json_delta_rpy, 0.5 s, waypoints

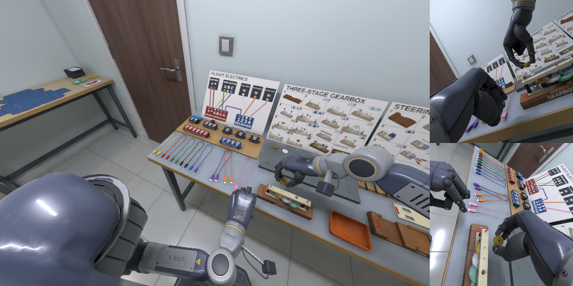R 458 -74 111, -1 1 -100, 43 90 1, 17, tips 16 30 125, 24 63 125, 6 62 125, -10 43 56, -22 41 51. L 373 14 68, 76 -7 -65, -65 -9 -75, 0, tips 21 -44 80, 18 -48 125, 6 -43 74, -10 -40 66, -22 -38 60. Base. Camera 106 35 570, 64 31 -70, 43 -90 0

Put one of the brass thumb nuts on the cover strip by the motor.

{"right": {"position": {"x": -18.4, "y": 33.5, "z": -6.5}, "rotation": {"roll": 0.1, "pitch": 0.0, "yaw": 5.0}, "grip": 0.02, "thumb": {"thumb_x": 0.6, "thumb_y": 11.8, "thumb_z": -3.5}, "index": {"index_x": -1.1, "index_y": -6.3, "index_z": -1.7}, "middle": {"middle_x": 1.0, "middle_y": -5.0, "middle_z": -2.0}, "ring": {"ring_x": -0.1, "ring_y": 0.2, "ring_z": -0.2}, "little": {"little_x": 0.4, "little_y": 0.0, "little_z": 0.0}}, "left": {"position": {"x": 0.1, "y": 0.0, "z": 0.9}, "rotation": {"roll": -0.1, "pitch": 0.0, "yaw": 0.0}, "thumb": {"thumb_x": 0.6, "thumb_y": -0.5, "thumb_z": 0.7}, "index": {"index_x": -0.7, "index_y": -1.0, "index_z": 0.5}, "middle": {"middle_x": -0.2, "middle_y": 0.2, "middle_z": 0.6}, "ring": {"ring_x": -0.1, "ring_y": -0.2, "ring_z": -0.2}, "little": {"little_x": -0.1, "little_y": -0.3, "little_z": 0.5}}, "base": {"forward": 0.0, "left": -0.1, "turn_left": 0.0}}
